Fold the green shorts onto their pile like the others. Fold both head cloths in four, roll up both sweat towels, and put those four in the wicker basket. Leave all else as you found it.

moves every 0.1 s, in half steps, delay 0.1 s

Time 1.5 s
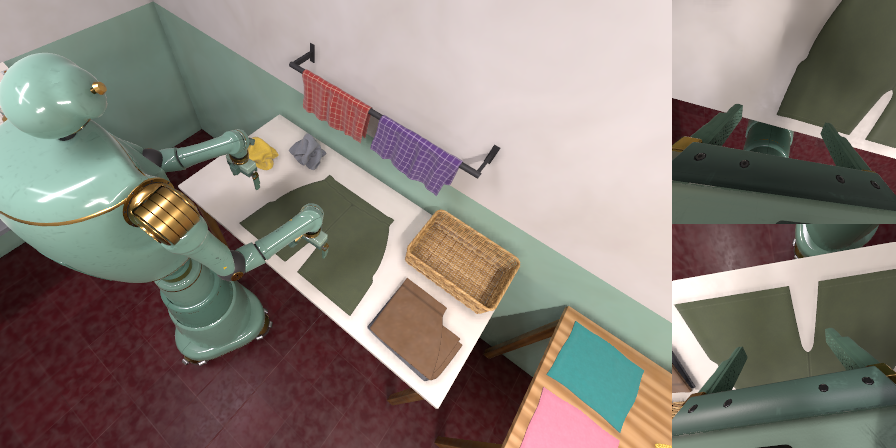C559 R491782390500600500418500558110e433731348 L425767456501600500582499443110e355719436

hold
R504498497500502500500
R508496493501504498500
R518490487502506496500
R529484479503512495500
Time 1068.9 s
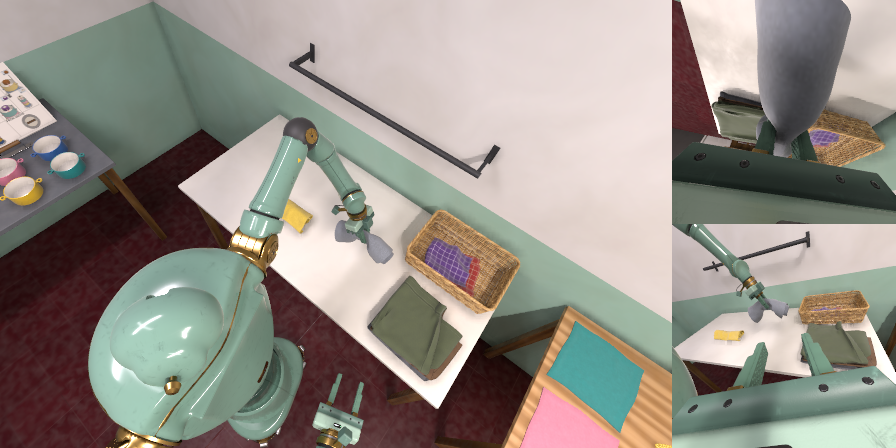C559 R523735272534520592594500465048e455722170 L545767392533591476558500581020e488657410

B522510496
B524510496
B526511496
B528512496
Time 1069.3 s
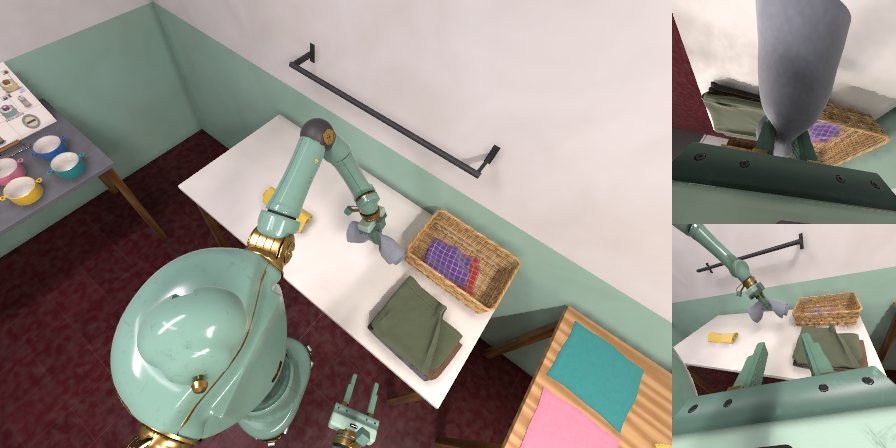C559 R534735271535521591593500464048e465722170 L557767392532591476559500581020e501657410

B529513496
B530513495
B532513495
B533514495
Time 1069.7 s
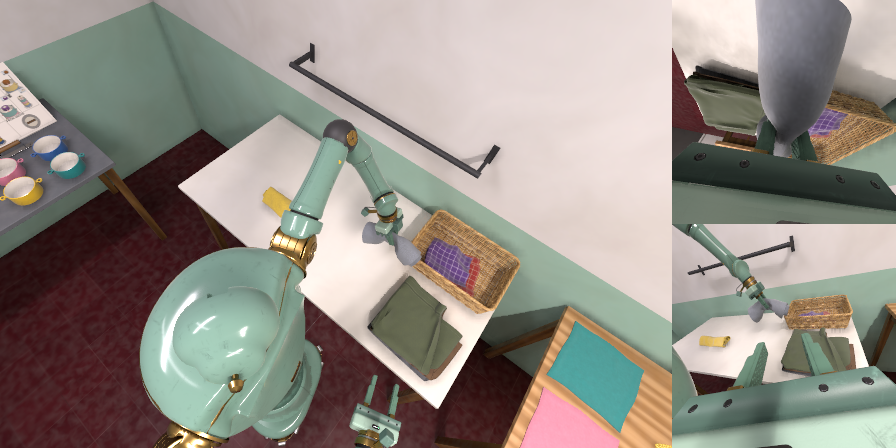C559 R548735271537521591593500463048e478722171 L573767391532591476560500580020e517657410

B532514495
B532514495
B533514495
B532514495
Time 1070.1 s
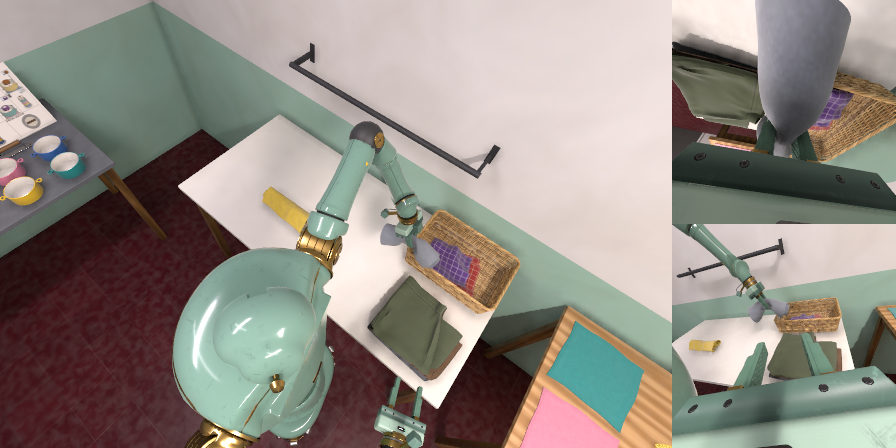C559 R564735270538521590592500461048e492722171 L590767389532591475561500579020e535657409

B531514495
B531513495
B529512496
B527512496
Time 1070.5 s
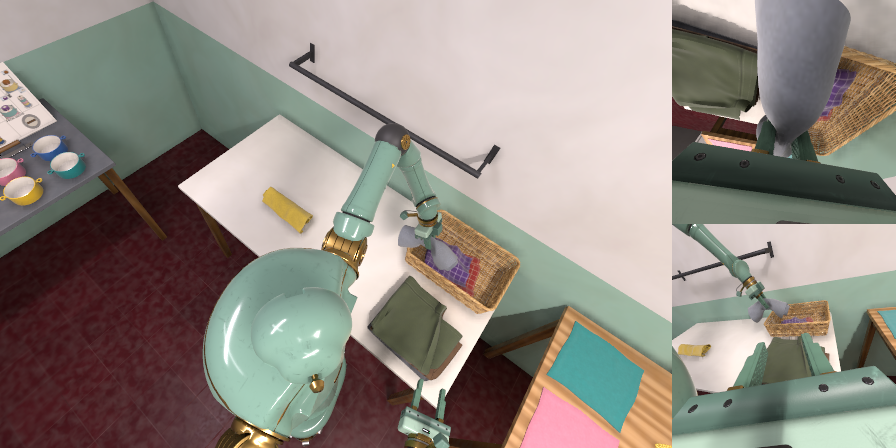C559 R579735268539521590592500460048e505722170 L607767387531592475562500578020e551657408

B526511496
B524510496
B521509497
B519508497
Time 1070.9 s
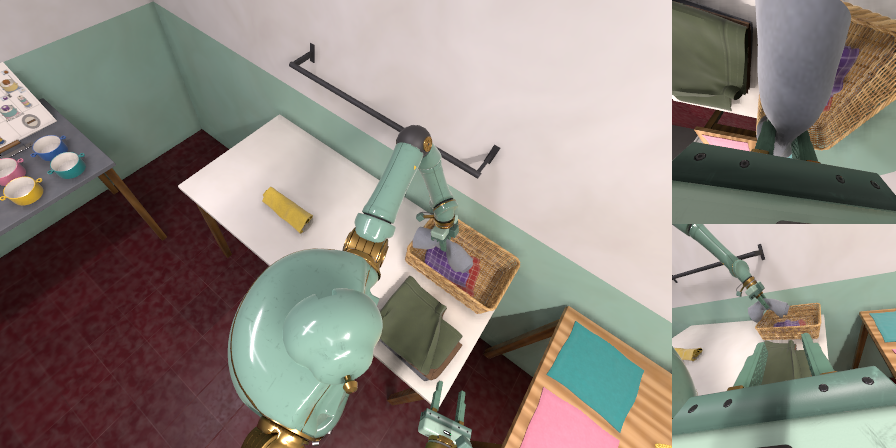C559 R591735267540521589591500459048e515722170 L620767386531592474563500577020e564656407

B517507497
L498498499 B514506498
B511505499
B508504499
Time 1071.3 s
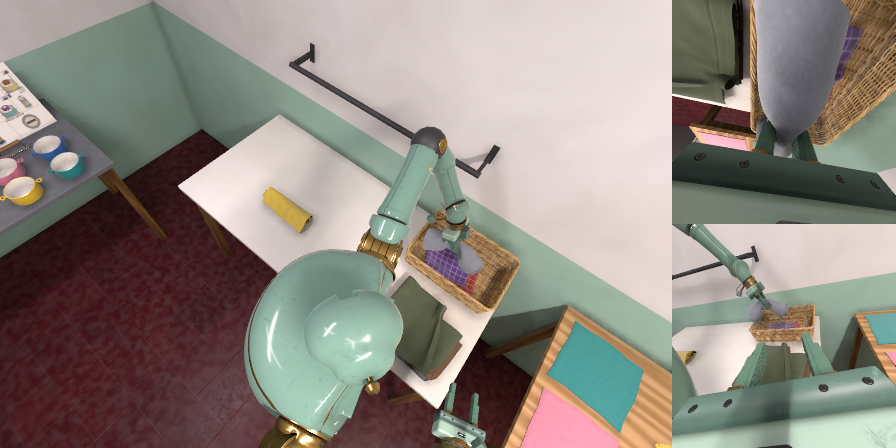C559 R598735266541521589591500458048e521723170 L628767385531592474564500577020e572656407

B505502499
hold
hold
hold
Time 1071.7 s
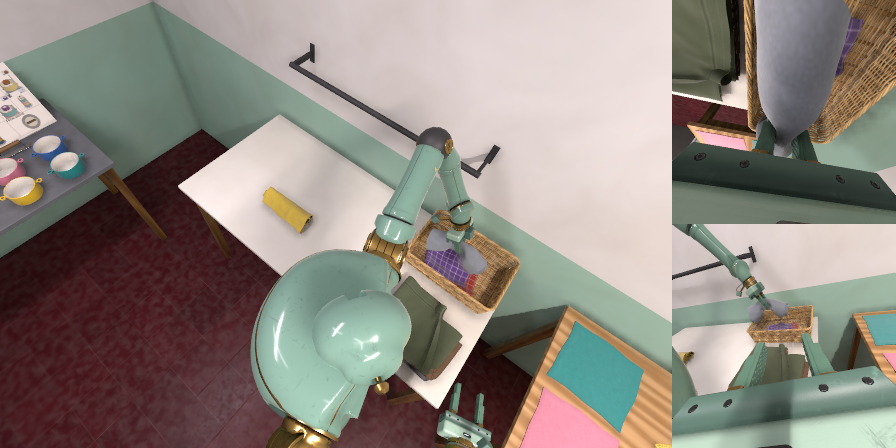C559 R600735266541521589591500458048e522723170 L630767384531592474564500577020e573656407

hold
hold
hold
hold
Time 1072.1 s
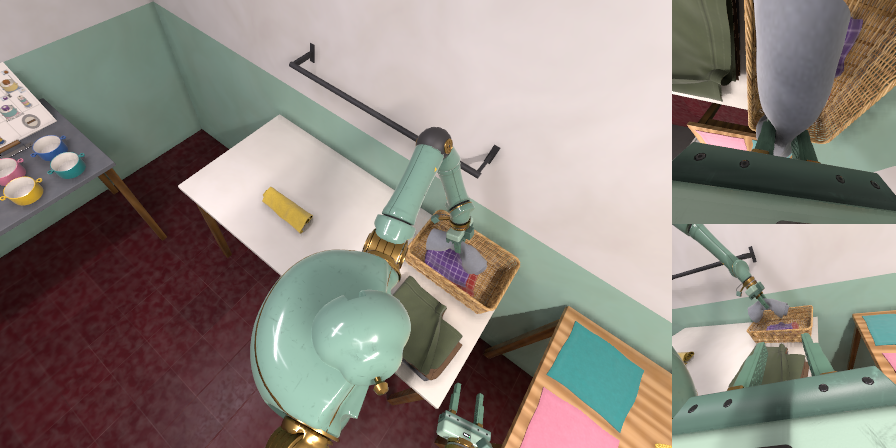C559 R600735266541521589591500458048e522723170 L630767384531592474564500577020e573656407

hold
hold
Le491508509
Le484514514
Le481516515
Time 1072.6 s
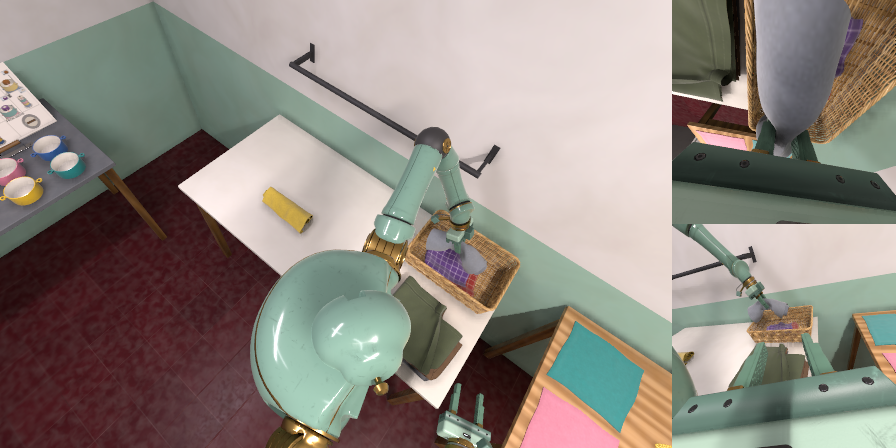C559 R600735266541521589591500458048e522722170 L630767384531591474564500577020e571658408

Le481516515
L500500500
L503502499
L503506499
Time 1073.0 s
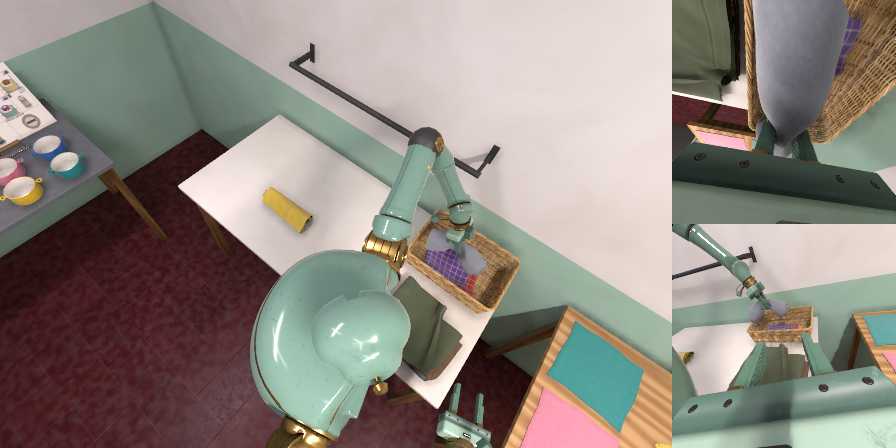C559 R600735266541521589591500458048e522722170 L630767384531591474564500577020e569660410

L507510499501502498500e505510503
L509514500502502496500e511514501
L512518499504500497500e517514497
L515520501504500497500e520516497
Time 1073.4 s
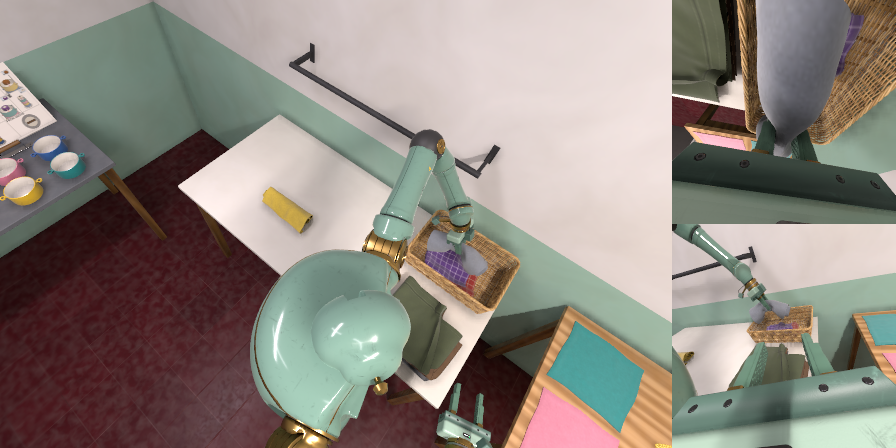C559 R600735266541521589591500458048e522723170 L633771384532591475564498577019e572663410

L515520501504502497490e520516497
L514520503504502497500
L515520505504500497500
L516520504502502496500
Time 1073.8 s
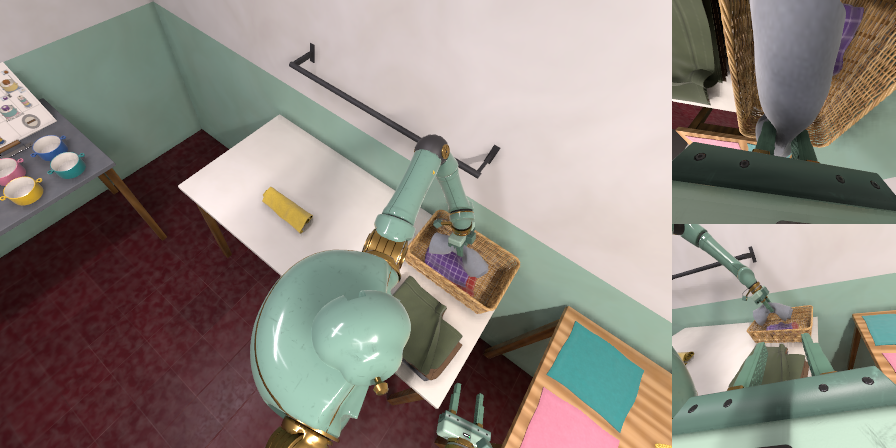C559 R600735266541521589591500458048e522722170 L636776385533591477564496577019e576667410

L515518505503502495500
L513518505504500496500
L514518507
L514520507504502497500
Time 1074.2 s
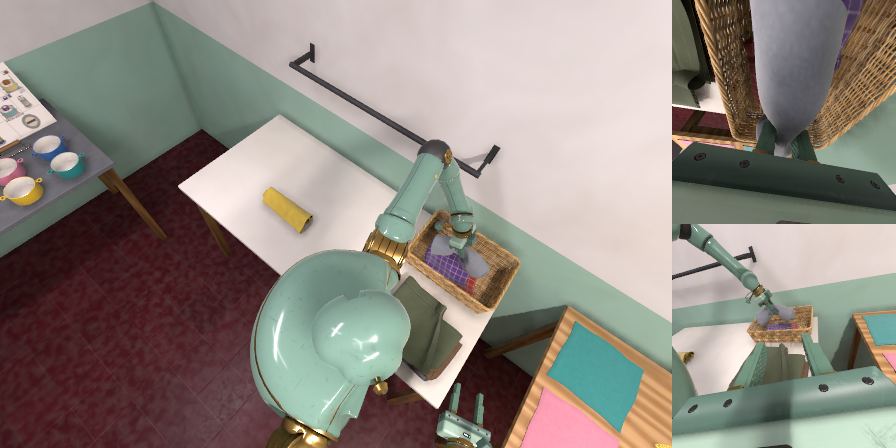C559 R600735266541521589591500458048e522722170 L640780386535591479564493577019e579671409

L515518510504502496500
L514518512
L515518514504500497500
L516518517504500496500
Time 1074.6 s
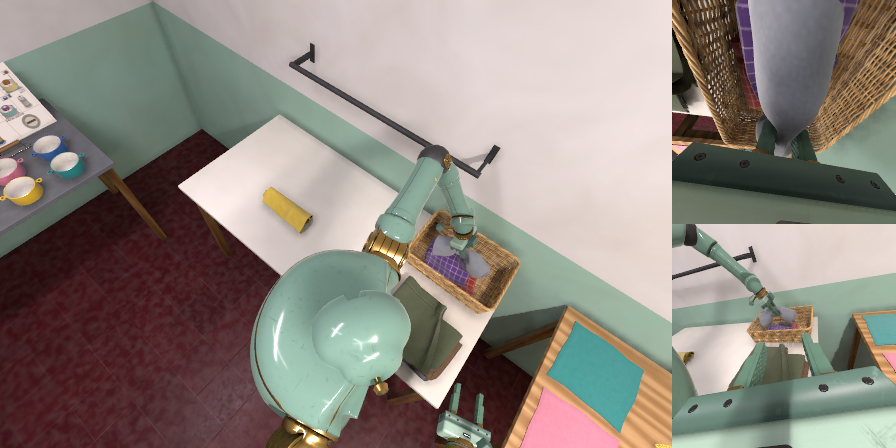C559 R600735266541521589591500458048e522722170 L643785388537591481564490576019e580677410

L516516517504500496500
L515516514504502497500
L515518514504502497500
L513518513504500496500
